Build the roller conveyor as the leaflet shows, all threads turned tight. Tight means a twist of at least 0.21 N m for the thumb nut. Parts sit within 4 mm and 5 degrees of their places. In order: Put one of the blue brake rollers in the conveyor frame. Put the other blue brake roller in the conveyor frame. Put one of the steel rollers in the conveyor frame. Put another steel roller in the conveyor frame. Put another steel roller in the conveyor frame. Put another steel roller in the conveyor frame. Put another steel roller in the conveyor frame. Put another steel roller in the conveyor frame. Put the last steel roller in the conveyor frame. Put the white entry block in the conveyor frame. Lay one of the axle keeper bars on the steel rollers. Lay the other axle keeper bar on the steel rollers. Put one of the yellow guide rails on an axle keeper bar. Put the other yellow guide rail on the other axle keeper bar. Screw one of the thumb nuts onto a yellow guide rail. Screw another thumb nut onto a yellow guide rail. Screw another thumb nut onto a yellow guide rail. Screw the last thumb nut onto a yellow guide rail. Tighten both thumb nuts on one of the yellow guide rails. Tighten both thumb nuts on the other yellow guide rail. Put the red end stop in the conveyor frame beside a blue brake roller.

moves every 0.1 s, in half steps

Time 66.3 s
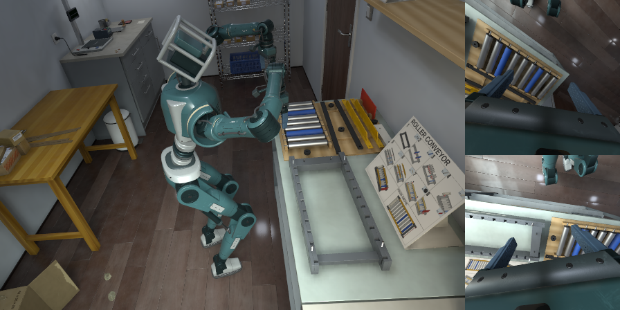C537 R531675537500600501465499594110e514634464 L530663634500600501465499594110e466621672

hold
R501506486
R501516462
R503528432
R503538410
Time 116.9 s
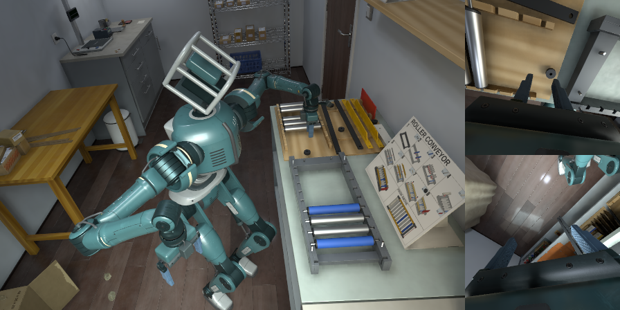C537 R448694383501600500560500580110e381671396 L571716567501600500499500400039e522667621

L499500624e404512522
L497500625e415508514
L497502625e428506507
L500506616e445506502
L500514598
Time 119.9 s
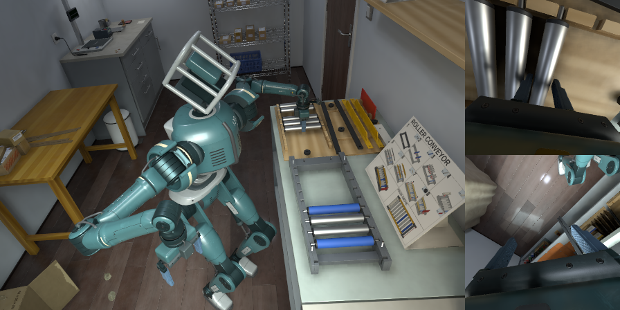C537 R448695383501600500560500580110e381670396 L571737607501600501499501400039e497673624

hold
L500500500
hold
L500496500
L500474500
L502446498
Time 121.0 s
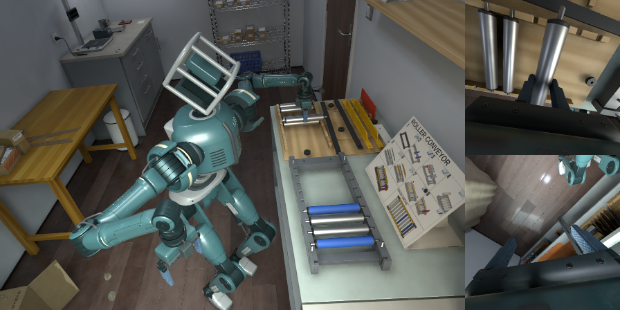C537 R448694383501600500560500580110e381671396 L571716594501600501499501400031e502670625

L502494371e576494492
L502500369e587494486
L504500369e599490477
L503500367
L503498367
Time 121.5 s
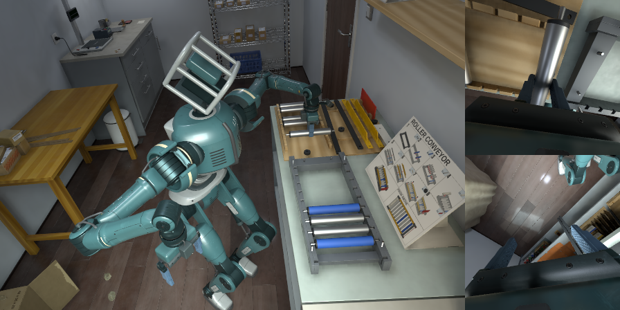C537 R448694383501600500560500580110e381671396 L572715560501600501499501400031e526667620

L502498369
L504498371
L504500369
L504500371
L504498371500500500500
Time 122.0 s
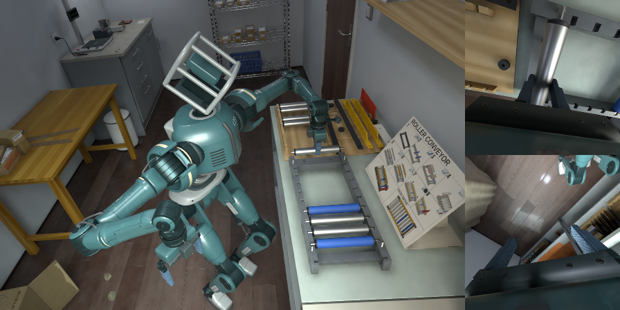C537 R448695383501600500560500580110e381671396 L572716525501600501499501400031e557661599

L506498371e581482381
L506498369e568480375
L504496369e554482374
L504498371
L505500375
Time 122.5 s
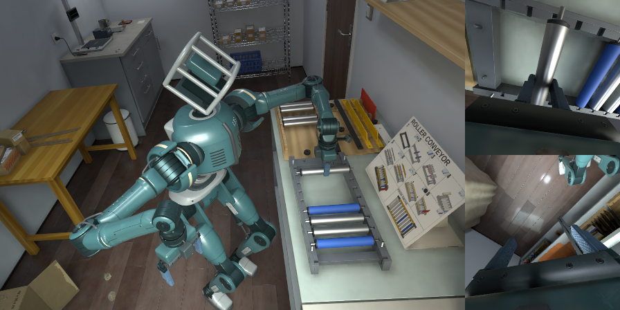C537 R448695383501600500560500580110e381671396 L573716490501600501499501400031e574658565

L505510387
L505518407
L505528440
L505530471
L502520491
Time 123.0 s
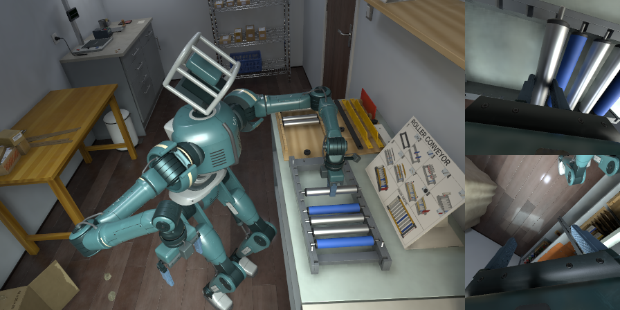C537 R448695383501600500560500580110e381671396 L574721470501600501499501400031e576660545

hold
hold
L502498500
hold
hold
hold
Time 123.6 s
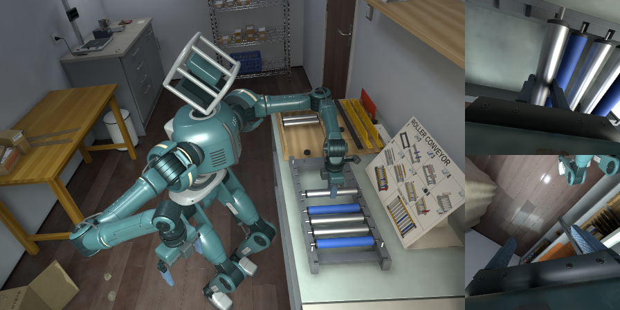C537 R448695383501600500560500580110e381671396 L574722469501600501499501400031e576660544

L500514500
L498530500
L498540500
L500536500498500500500
L500530500
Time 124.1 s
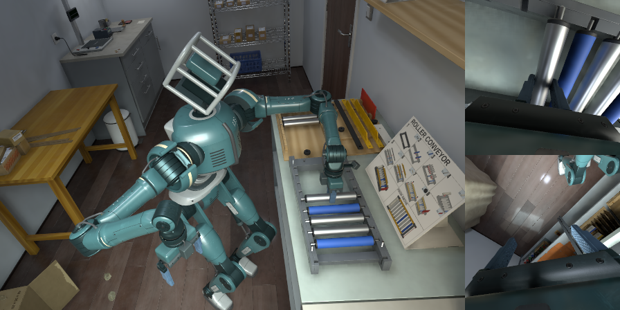C537 R448695383501600500560500580110e381671396 L573729469501600500498500400031e576664544

L500522502
L500510500
hold
hold
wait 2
L500502500500498500510
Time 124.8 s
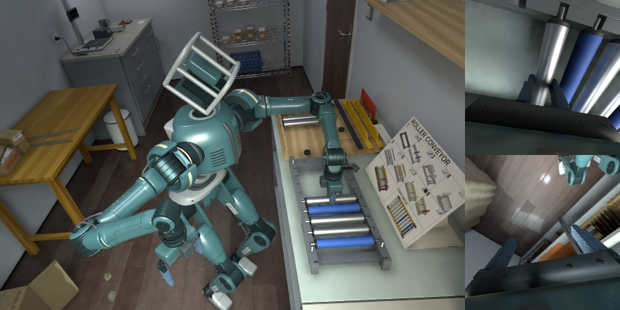C537 R448695383501600500560500580110e381671396 L574732469501600500498500400031e576665544

L500502500500498500508
hold
hold
L500488500
L500464500
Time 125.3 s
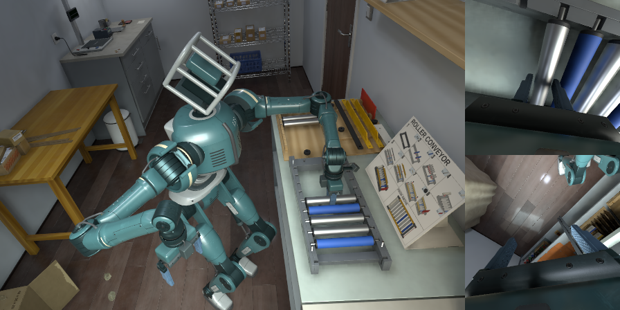C537 R448695383501600500560500580110e381671396 L574732469501600500499500400039e576665544

L500438512500502500500
L498422533e499456539
L498432565e497464568
L497460600e490480598
L496486621e480498622
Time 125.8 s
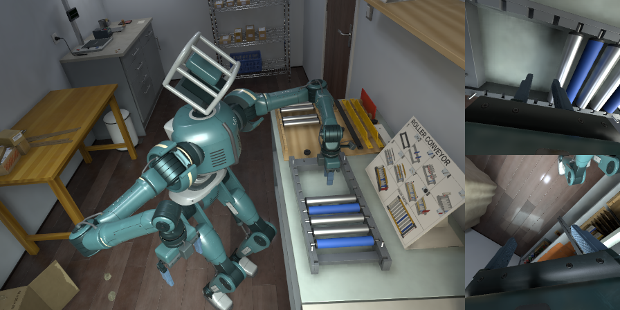C537 R448695383501600500560500580110e381671396 L573716482501600499499499400039e575657558

L497498627
L497502627
L497502625
L496500629
L495500627
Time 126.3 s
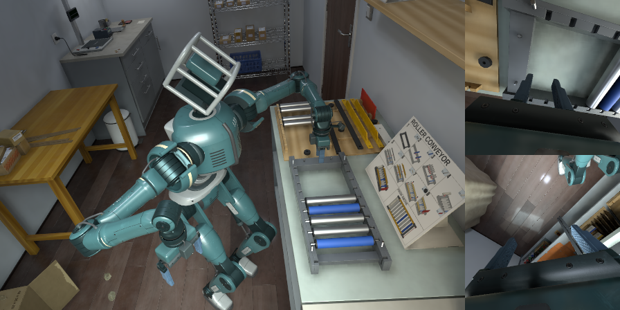C537 R448694383501600500560500580110e381671396 L573716516501600499499499400039e563660591

L497500625
L497502627502500502500
L497502627
L497500627
L497500625
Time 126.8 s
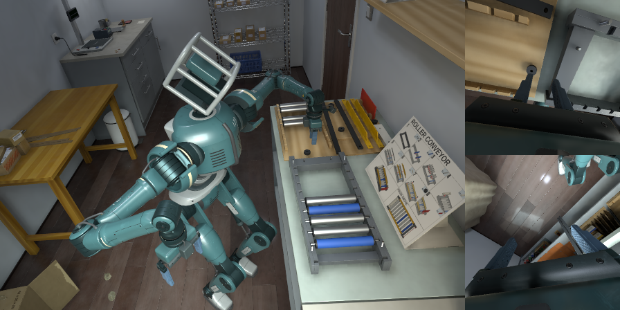C537 R448695383501600500560500580110e381671396 L572716553500600500499500400039e536665615

L497500625e390522545
L497500627
L497502627
L497502627
L497500625e423510511
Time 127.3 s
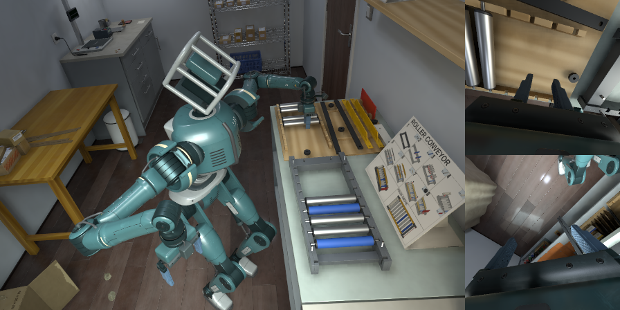C537 R448695383501600500560500580110e381671396 L571716586500600501499501400039e509668624

L499500624e434510506
L499500624e451508501
L497504615502500500500
L497514600
L500524573
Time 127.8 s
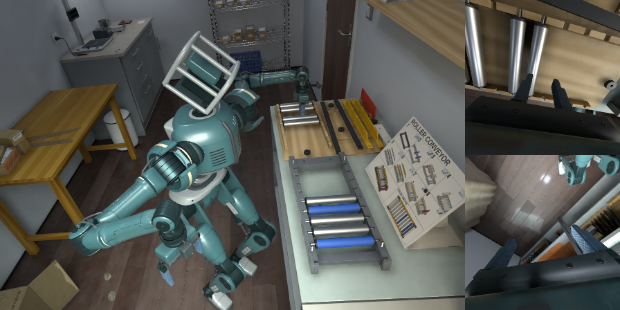C537 R448695383501600500560500580110e381670396 L570718616500600501499501400039e496670625

L502528542
L500524520
L499512506
hold
hold
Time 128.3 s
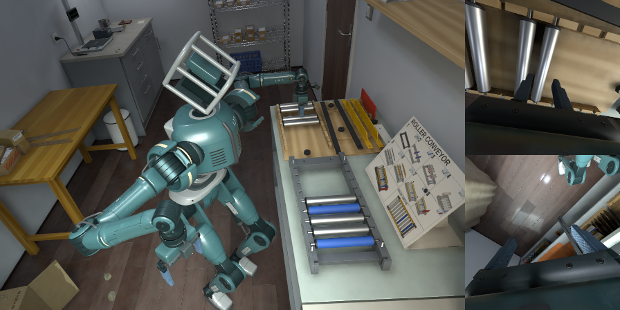C537 R448695383501600500560500580110e381670396 L570722620500600502499502400039e495670624

hold
hold
L502520500500500498500e496514499
L504544499
L504556499
L502556500
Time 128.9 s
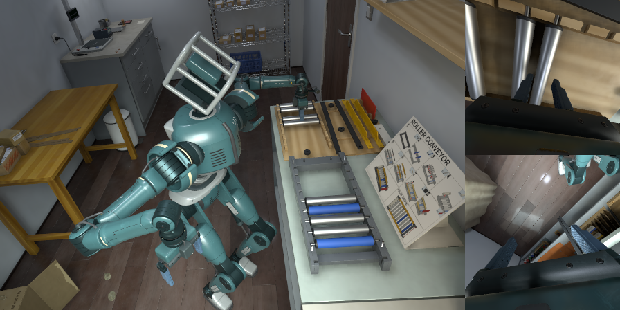C537 R448694383501600500560500580110e381671396 L571729620501600501499501400039e495672624

L500546498
L500534500e498514498
L500518500e498512498
hold
hold
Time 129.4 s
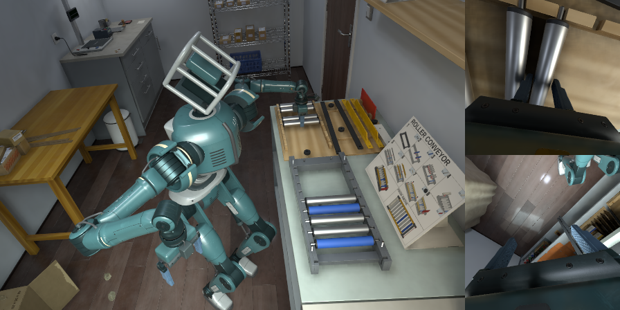C537 R448694383501600500560500580110e381671396 L571737620501600501499501400039e495674624

hold
hold
L500500500500498500461
hold
hold
hold
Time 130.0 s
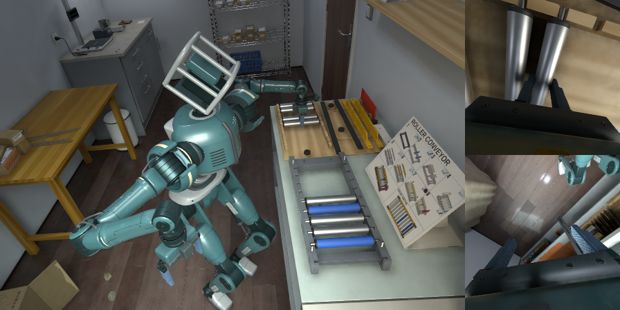C537 R448695383501600500560500580110e381671396 L571737620501600501500501400031e495674624

L500486500
L500460500
L501430494500502500500
L501406484e500486502
L502410455
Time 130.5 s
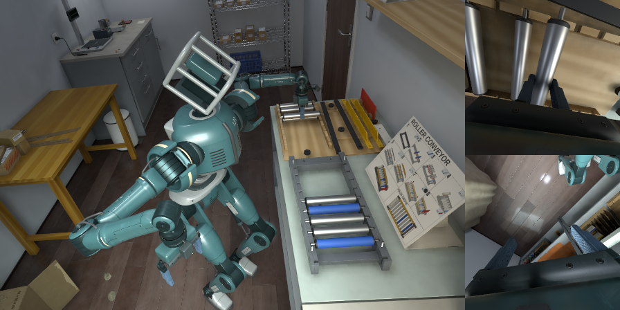C537 R448695383501600500560500580110e381671396 L571723618501600501499501400031e495671624

L502440414
L502470384e536496499
L504488371e547500499
L504498371e558498497
L502502369e574496492
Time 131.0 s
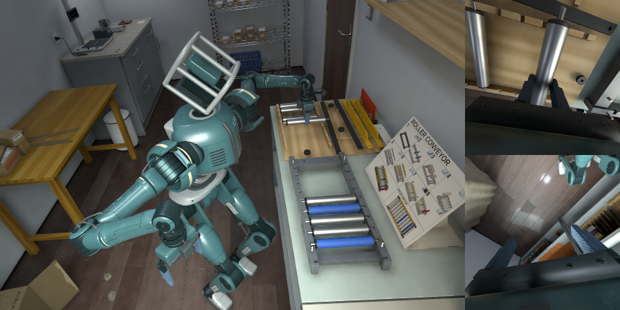C537 R448695383501600500560500580110e381671396 L572715586501600502499502400031e505669624

L503500367e585492488
L504500371e598488478
L504498369e608484467
L504498369e614482456
L504498371
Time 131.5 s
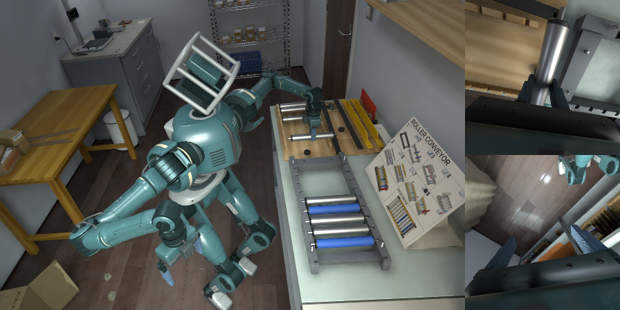C537 R448695383501600500560500580110e381671396 L573715551502600501499501400031e531666618

L504498371
L504500369
L504500371
L506498369
L506498369e584478384
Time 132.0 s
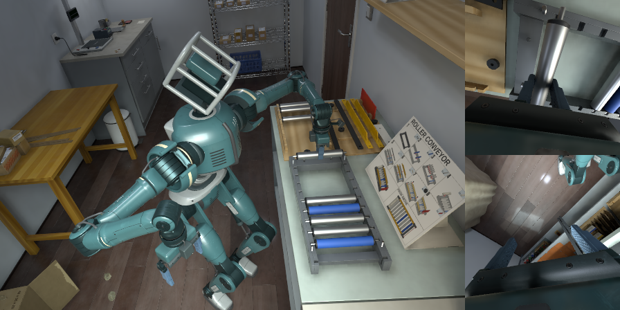C537 R448694383501600500560500580110e381671396 L573716520501600501499501400031e560661594

L506498369
L504498371
L504504379
L504514393
L504522424
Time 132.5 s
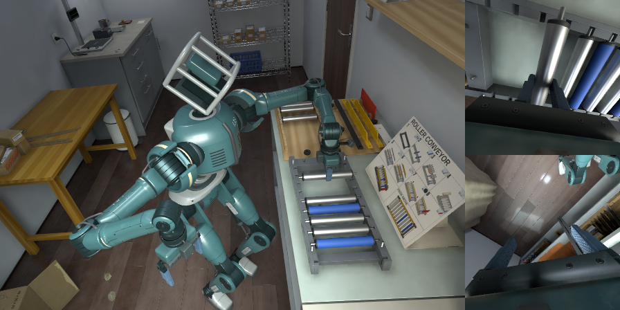C537 R448695383501600500560500580110e381671396 L574718486501600501499501400031e574658563

L504528457
L503524483
L503512495
hold
hold
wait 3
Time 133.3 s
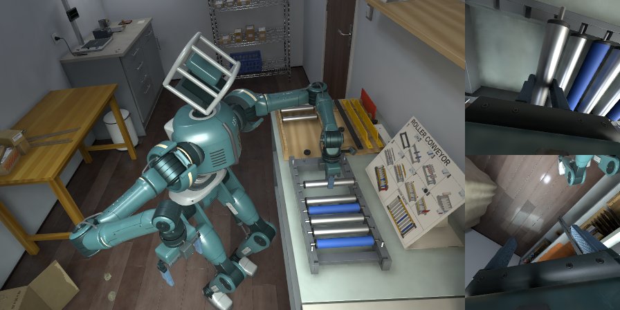C537 R448695383501600500560500580110e381671396 L574722482502600500499500400031e575660557

L498516500
L498532500
L496540501
L498536500500498500500
L498530500
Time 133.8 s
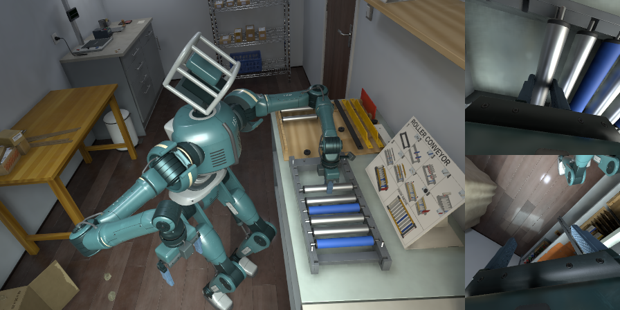C537 R448695383501600500560500580110e381671396 L574729482501600500499500400031e576663557

L500522500
L500512500
hold
hold
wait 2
L500502500500500500510
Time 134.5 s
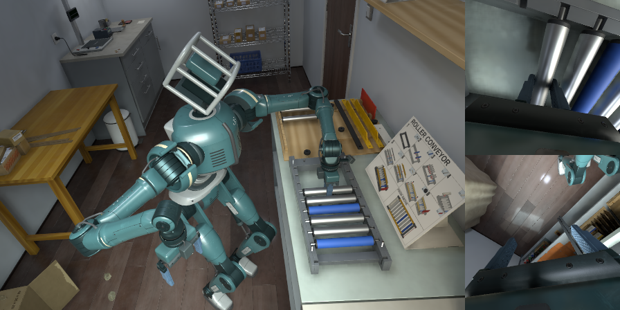C537 R448695383501600500560500580110e381671396 L574732482501600500499500400031e576665556

L500502500500500500508
L500502500
hold
L500486500
L500462500
L500438512
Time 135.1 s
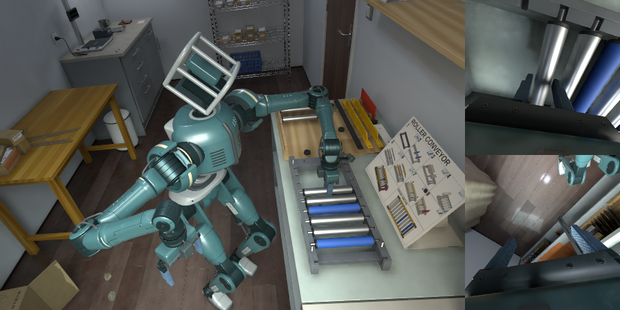C537 R448695383501600500560500580110e381671396 L574729482501600500500500400039e576663557

L500422533e493464540
L498432565e486470566
L498460598500500502500e474484599
L496486621
L495498625
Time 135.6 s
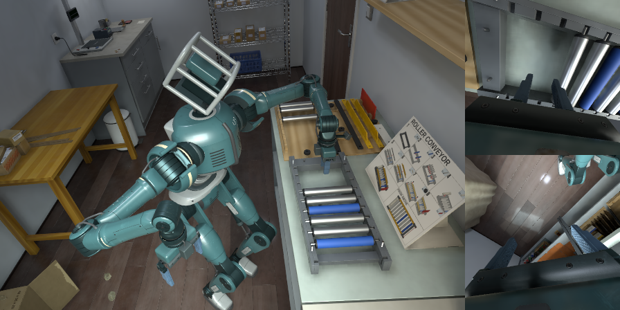C537 R448695383501600500560500580110e381671396 L574716502501600500500500400039e570658577

L497500625
L498502629
L497500625
L495500625
L497500627
